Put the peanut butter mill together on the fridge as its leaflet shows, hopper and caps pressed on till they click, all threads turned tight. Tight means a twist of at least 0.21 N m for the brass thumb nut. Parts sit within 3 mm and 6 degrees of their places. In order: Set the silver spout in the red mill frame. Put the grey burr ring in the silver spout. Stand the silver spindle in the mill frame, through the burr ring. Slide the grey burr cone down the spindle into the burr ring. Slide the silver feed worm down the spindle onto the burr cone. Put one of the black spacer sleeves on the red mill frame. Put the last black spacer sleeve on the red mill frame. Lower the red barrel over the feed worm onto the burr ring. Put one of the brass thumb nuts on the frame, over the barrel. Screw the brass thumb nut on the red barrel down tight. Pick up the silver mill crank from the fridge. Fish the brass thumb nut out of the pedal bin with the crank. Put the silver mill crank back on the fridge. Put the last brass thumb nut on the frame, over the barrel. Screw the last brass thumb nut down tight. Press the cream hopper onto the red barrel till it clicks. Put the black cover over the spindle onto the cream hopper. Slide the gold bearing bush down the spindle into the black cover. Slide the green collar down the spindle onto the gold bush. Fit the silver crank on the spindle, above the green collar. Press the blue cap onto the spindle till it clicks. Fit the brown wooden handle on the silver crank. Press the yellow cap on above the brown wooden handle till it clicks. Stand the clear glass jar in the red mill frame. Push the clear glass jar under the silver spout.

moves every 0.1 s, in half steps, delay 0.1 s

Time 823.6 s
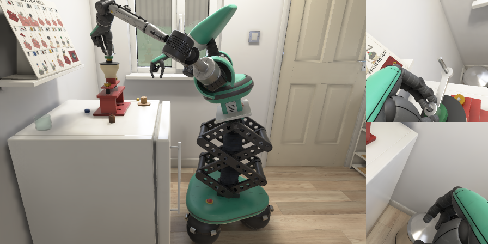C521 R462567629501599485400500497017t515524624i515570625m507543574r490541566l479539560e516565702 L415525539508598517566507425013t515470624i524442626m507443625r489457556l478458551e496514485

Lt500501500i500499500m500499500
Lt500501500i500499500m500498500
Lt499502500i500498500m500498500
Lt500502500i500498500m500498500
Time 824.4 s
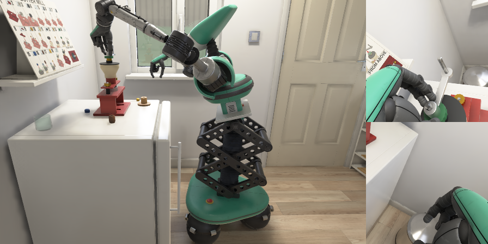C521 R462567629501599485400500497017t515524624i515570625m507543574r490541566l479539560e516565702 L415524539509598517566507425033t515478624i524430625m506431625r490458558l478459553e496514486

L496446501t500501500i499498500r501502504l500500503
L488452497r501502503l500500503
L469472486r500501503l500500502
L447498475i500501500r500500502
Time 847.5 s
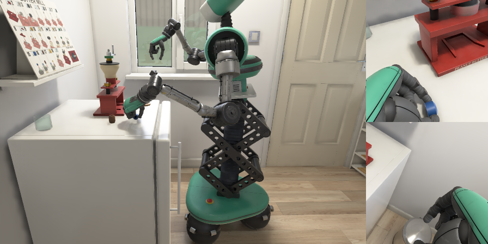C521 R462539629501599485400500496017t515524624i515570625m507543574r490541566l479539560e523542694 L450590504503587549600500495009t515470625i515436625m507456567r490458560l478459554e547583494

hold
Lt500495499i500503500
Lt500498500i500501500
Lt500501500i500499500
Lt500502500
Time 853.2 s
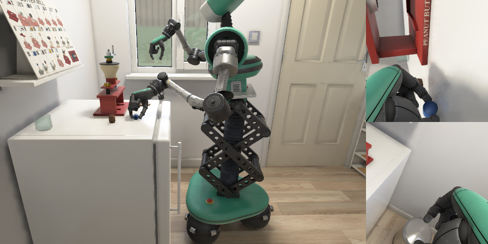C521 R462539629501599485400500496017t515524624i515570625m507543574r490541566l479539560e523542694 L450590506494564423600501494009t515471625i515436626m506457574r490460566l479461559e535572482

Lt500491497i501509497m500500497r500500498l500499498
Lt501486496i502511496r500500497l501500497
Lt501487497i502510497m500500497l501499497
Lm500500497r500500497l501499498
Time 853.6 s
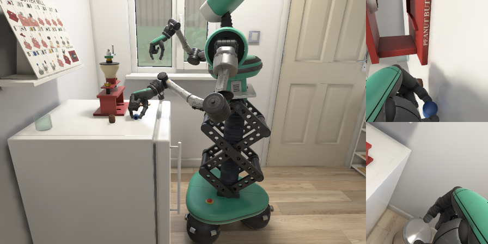C521 R462539629501599485400500496017t515524624i515570625m507543574r490541566l479539560e523542694 L450590506494564423600501494008t515470624i515438625m506456572r490460564l479461557e535572482

Lm500500497r500500497l501499498
Lm500500497l500500498
Lm500500497r500500497l500500498
L500496500
L500492500t501489497m500500497r500499497l500499498
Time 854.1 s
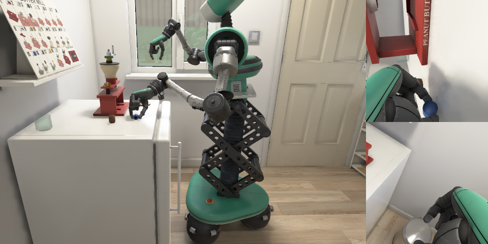C521 R462539629501599485400500496017t515524624i515570625m507543574r490541566l479539560e523542694 L450590506494564423600501494008t515470624i516437625m506456567r490460560l479460554e535571482

L500490500504500499500
L502492499513500500500m500500497l500499498
L502494499520500499500m500499498r499499498
L500494497524500499500
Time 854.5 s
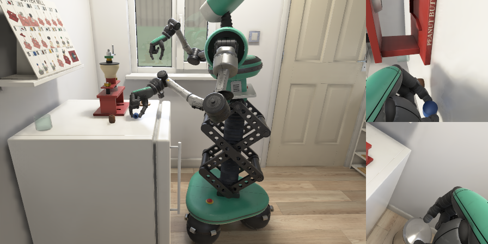C521 R462539629501599485400500496017t515524624i515570625m507543574r490541566l479539560e523542694 L450589506495568427600501494008t515470624i516437625m507456564r490459557l478459552e536571481

L500492497526500497500
L499494496527500499500
L499494496530500499500
L499494496532500498500
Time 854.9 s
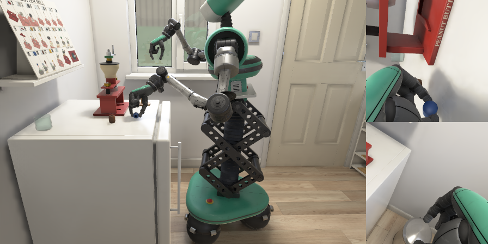C521 R462539629501599485400500496017t515524624i515570625m507543574r490541566l479539560e523542694 L450588506496580440600501494008t515470624i516437625m507455563r490458556l478459551e539572481

L501494494532500498500
L501494494532500498500
L501496494534500498500
L501496494536500497500
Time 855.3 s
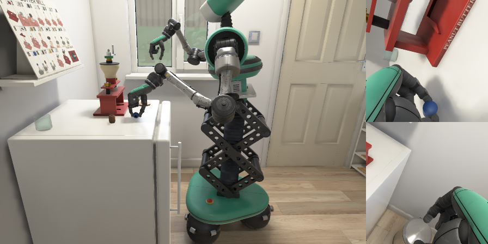C521 R462539629501599485400500496017t515524624i515570625m507543574r490541566l479539560e523542694 L450588506497593463600501494008t515470624i516437625m507455563r490458556l478459551e543574483

L501496494537500499500
L499496493536500497500
L499498493536500497500
L499498493537500499500
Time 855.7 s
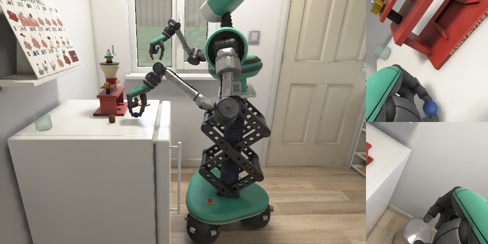C521 R462539629501599485400500496017t515524624i515570625m507543574r490541566l479539560e523542694 L450587505499599484600500495008t515470624i516437625m507455563r490458556l478459551e546577486

L501500494537500499500
L501500494536500497500t502489497m500500499r500499499
L499500493534500498500
L499502493534500498500
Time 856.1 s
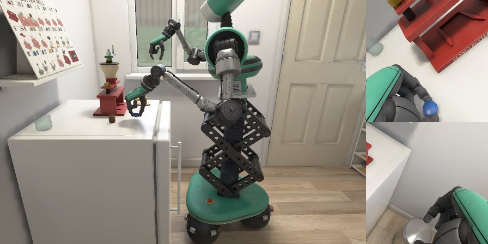C521 R462539629501599485400500496017t515524624i515570625m507543574r490541566l479539560e523542694 L450588505501600510600500495008t516470624i516437625m507455563r490458556l478459551e547580490

L499502496534500498500
L499502496533500497500
L501502494532500498500
L501504494530500499500
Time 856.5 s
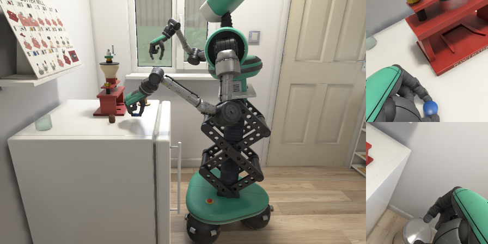C521 R462539629501599485400500496017t515524624i515570625m507543574r490541566l479539560e523542694 L450588505502594535600500495008t516470624i516438625m507455562r490457556l478459551e546582493

L501504494529500498500
L499504496526500497500
L499502496524500499500
L500504497524500499500
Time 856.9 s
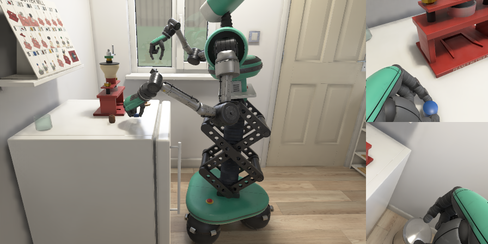C521 R462539629501599485400500496017t515524624i515570625m507543574r490541566l479539560e523542694 L450588505503585552600500495008t516470624i516438625m507455562r490457556l478459551e545584496

L500502497519500498500
hold
hold
hold
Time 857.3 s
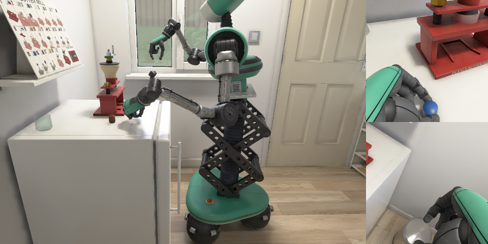C521 R462539629501599485400500496017t515524624i515570625m507543574r490541566l479539560e523542694 L450589505504580559600499495008t516470624i516438625m507455562r490457556l478459551e545584497

L500504500501500504500
L502510499501500507500
L503514500502500509500
L503512500502500509500
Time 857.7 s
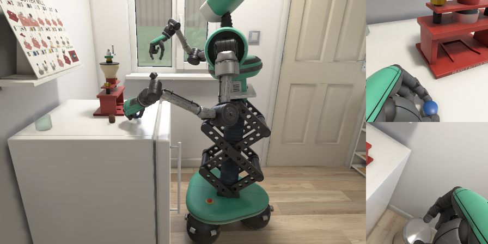C521 R462539629501599485400500496017t515524624i515570625m507543574r490541566l479539560e523542694 L450590505501580560600503495008t516470624i516438625m507455562r490457556l478459551e546585498

hold
L500504500
hold
hold
